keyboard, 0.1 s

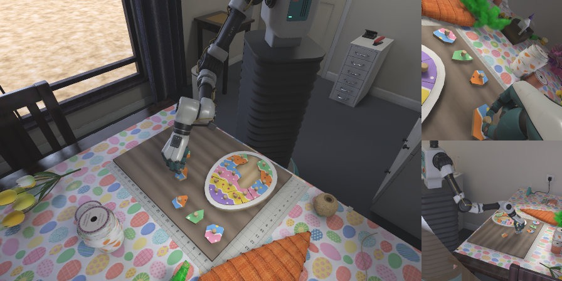R -107 664 574, 0 100 0, -41 0 -91, 2, tips 15 34 125, 16 58 125, 6 44 71, -10 40 63, -21 39 57. Base. Camera 723, 0 67 74, 100 0 0

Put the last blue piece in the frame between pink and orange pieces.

> d17 r10 w2 q2 x2 index 0 2 0 ring 0 1 0 little 0 1 -2
